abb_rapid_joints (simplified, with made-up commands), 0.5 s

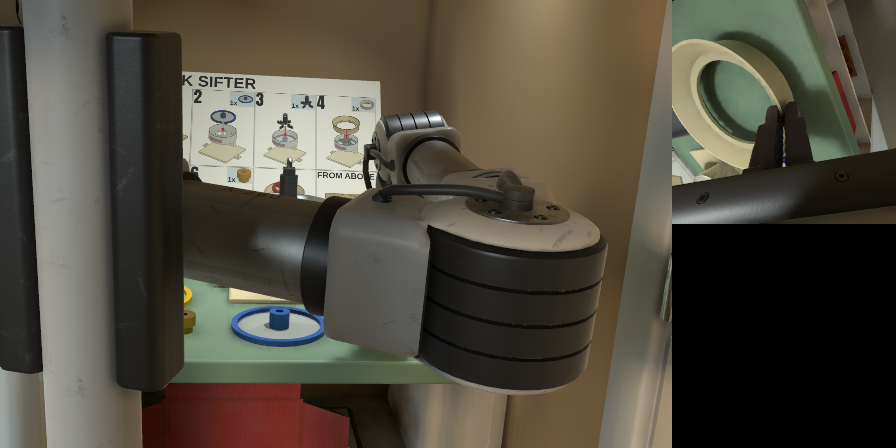R joints 106 88 -88 127 -98 69 -73, 619 -254 906, 42 2 -91, -90 -9 -42, 5. Torso joints 621. Base. Camera -232 -350 1221, 95 20 -25, 22 -97 6
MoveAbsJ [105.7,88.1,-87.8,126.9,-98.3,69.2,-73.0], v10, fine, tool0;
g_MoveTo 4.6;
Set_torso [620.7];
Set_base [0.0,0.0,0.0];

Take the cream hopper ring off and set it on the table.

MoveAbsJ [105.9,87.0,-90.0,126.9,-100.6,68.1,-72.9], v30, fine, tool0;
g_MoveTo 2.5;
Set_base [-0.2,-0.1,0.0];
